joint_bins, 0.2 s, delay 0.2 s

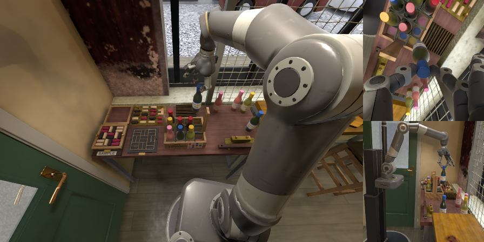R joints -3 14 18 91 -26 82 -40, 577 181 1220, 9 6 -99, 79 61 11, 20, tips 0 -23 175, 30 102 174, 0 20 177, -30 103 173. Torso joints 803. Base. Camera 13 171 1664, 59 11 -80, 18 -98 0

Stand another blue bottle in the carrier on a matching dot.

131 112 125 141 131 130 135 9 128 128 128 128 128 128 128 128 128 128 127 129 128 128 128 128
